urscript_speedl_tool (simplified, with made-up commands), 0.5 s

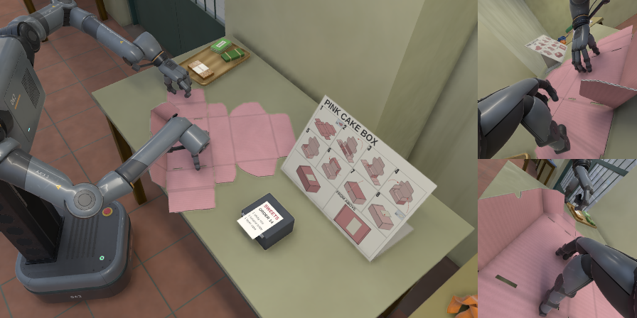R -145 1092 919, 3 100 3, -5 -3 100, 96, tips 16 -11 122, 29 102 125, 6 104 123, -18 103 121. L -217 1039 1170, 21 97 -12, -84 24 48, 32, tips 18 -13 110, 27 -79 110, 6 -44 75, -13 -40 66. Base. Camera 1107, 0 77 63, 100 0 0

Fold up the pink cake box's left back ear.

right: speedl(in_tool([0.000, 0.000, 0.000, 0.00, 0.00, 0.00]), a=5)
right: rq_move(6)
right: set_thumb([0.000, 0.000, 0.000])
right: set_index([0.000, 0.000, 0.000])
right: set_middle([0.000, 0.000, 0.000])
right: set_ring([0.000, 0.000, 0.000])
left: speedl(in_tool([-0.091, -0.113, 0.057, -0.12, 0.12, 0.65]), a=5)
left: rq_move(182)
left: set_thumb([-0.002, -0.005, -0.004])
left: set_index([-0.001, 0.002, -0.003])
left: set_middle([0.000, 0.001, -0.001])
left: set_ring([0.000, 0.000, 0.000])
set_base([0.000, 0.000, 0.000])
